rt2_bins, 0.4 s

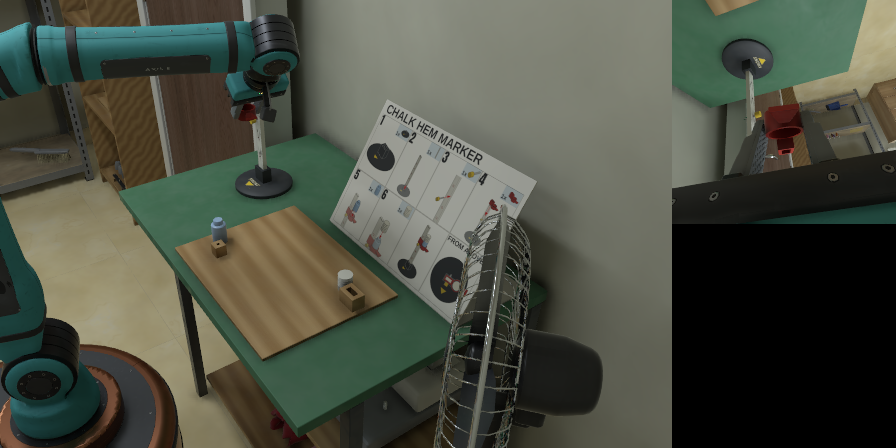R 566 -5 1080, 2 63 -77, -100 3 0, 38. Camera 75 -1102 1611, 45 69 -56, 84 -54 0

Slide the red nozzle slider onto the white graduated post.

0 144 178 164 128 128 162 255
